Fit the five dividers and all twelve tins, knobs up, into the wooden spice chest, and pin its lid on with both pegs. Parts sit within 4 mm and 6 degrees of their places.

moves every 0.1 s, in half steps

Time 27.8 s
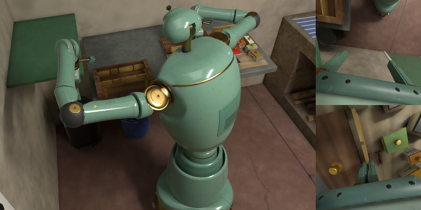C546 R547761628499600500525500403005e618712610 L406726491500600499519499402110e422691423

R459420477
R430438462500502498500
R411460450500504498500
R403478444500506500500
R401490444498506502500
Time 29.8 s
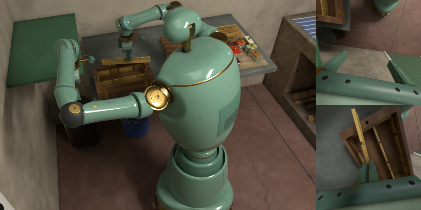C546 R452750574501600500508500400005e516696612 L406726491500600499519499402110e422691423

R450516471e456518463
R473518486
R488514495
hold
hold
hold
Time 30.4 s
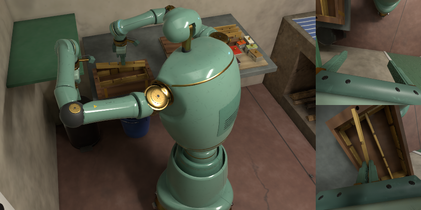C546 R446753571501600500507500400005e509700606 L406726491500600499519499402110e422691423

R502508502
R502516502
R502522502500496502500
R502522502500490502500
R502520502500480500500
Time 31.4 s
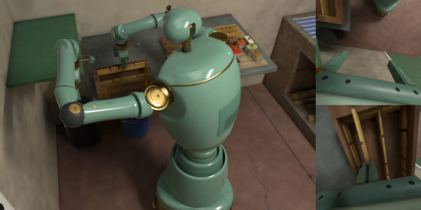C546 R446760572500600500528500404005e510706607 L406726491500600499519499402110e422691423

hold
hold
R502512500
R502526498
R502536498
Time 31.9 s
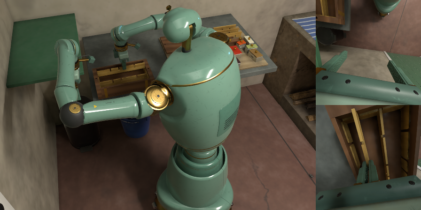C546 R446763572500600500529500404005e510708608 L406726491500600499519499402110e422691423

R502536500
R502532500
R502526500
R502516500
R502508500502500500514
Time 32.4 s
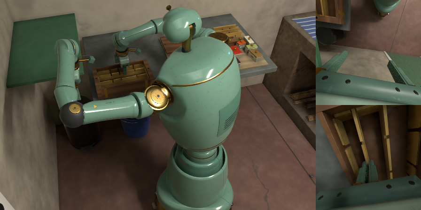C546 R446771572500600500529500404005e510713608 L406726491500600499519499402110e422691423

R502500500502500500511
R500500500500500500500
hold
R500496498
R502478498
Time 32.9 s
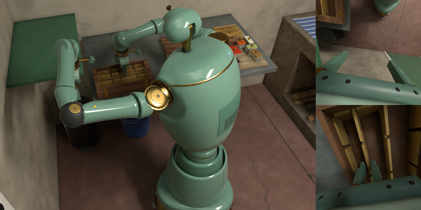C546 R446771572500600500529500404016e510713608 L406726491500600499519499402110e422691423

R504458500
R510446505
R521442511
R548452527
R575466543
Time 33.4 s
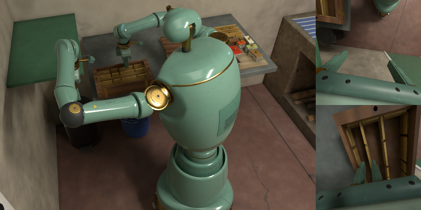C546 R451759575500600500529500404016e514705612 L406726491500600499519499402110e422691423

R593482554
R600490558500500498503
R600498558e601506554
R600500558
R600502558500502498500
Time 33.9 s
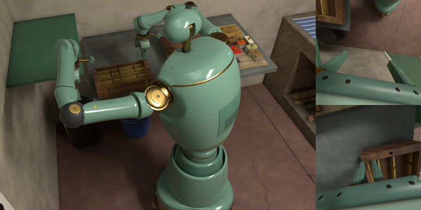C546 R476756590500600500529500404019e539704626 L406726491500600499519499402110e422691423

R602500559
R602500559
R601500556
R600500558
R600500558
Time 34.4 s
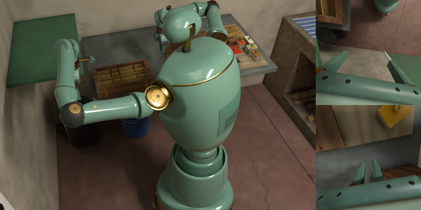C546 R501756605499600500528500404019e569706631 L406726491500600499519499402110e422691423

R602500559500502498500
R602500559
R600500558
R600502558
R602502559
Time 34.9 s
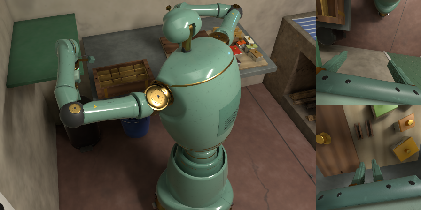C546 R524756618499600500528500404019e600709623 L406726491500600499519499402110e422691423

R602500559
R602500559500502498500
R601500556
R600500558
R602498559e555512447
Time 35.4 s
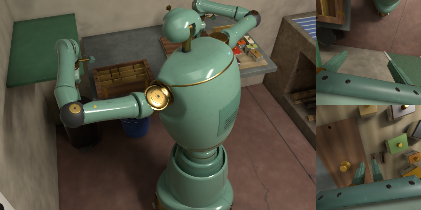C546 R553756635500600499527500404019e620710609 L406726491500600499519499402110e422691423

R602500559502502500500
R600500558
R600500558
R602498559e520512473
R600500558e513514481
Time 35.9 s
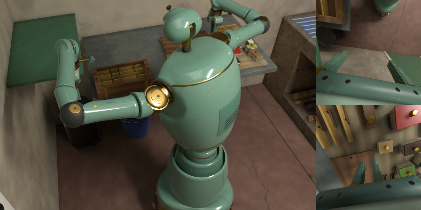C546 R579756650499600500526500403019e629712598 L406726491500600499519499402110e422691423

R600500558500502498500e504512492
R600502558e502506496
R599504556e498510502
R591508552
R579512545
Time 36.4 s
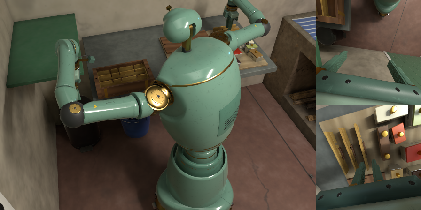C546 R604757665499600499525500403019e629715598 L407726491500600499519499402110e422691423

R552516531
R529518518
R511512509
hold
hold
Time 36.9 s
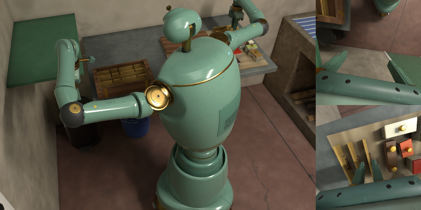C546 R611760669500600500525500403019e628716599 L406726491500600499519499402110e422691423

hold
R502512500
R502526500
R502540498
R502544498502500500500e504516494
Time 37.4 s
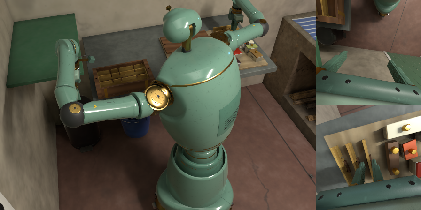C546 R611765669500600500525500403019e628716599 L406726491500600499519499402110e422691423

R502538500e504518494
R500524500
R500512500
hold
hold
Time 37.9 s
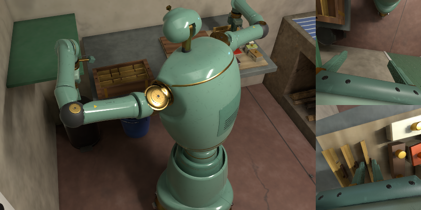C546 R611771669500600501525501403019e628719598 L406726491500600499519499402110e422691423

R500500498500500500481
hold
hold
hold
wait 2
R500478500
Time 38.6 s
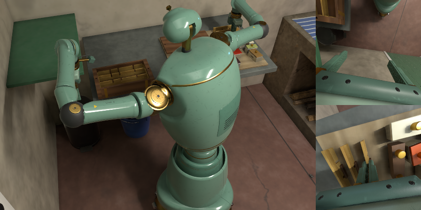C546 R611771669500600501525501403005e628719598 L406726491500600499519499402110e422691423

R500452500
R492426496
R481414487
R452422471500498500500e502482500
R425442457500494500500e504488494
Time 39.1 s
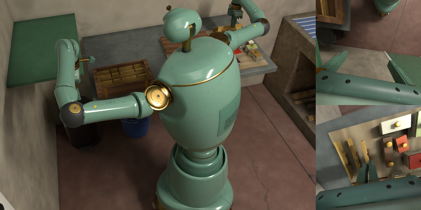C546 R607754666500600501526501403005e629714598 L407726491500600499519499402110e422691423

R407464446498486500500e502488498
R400482442498480500500e500492500
R398494439498478502500
R396498437498476502500
R396500437498476502500
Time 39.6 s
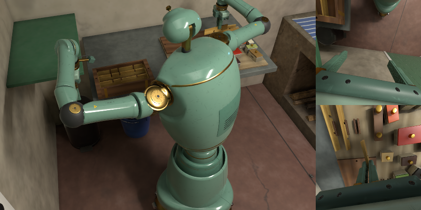C546 R582750652501600502541501409005e629712598 L406726491500600499519499402110e422692423

R396500437498476502500e478494529
R394500437498476502500e472500536
R394500437498474502500
R396500437498476502500
R396500437498476502500
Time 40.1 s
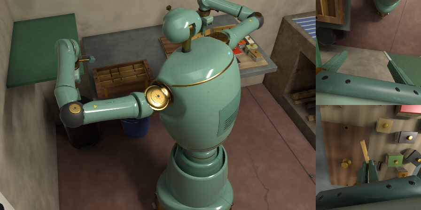C546 R555750636500600501560501420005e621710608 L406726491500600499519499402110e422691423

R396500437498476500500
R396500437500476500500
R394498437500474502500
R394498435498474502500
R398500437498476502500e397488548
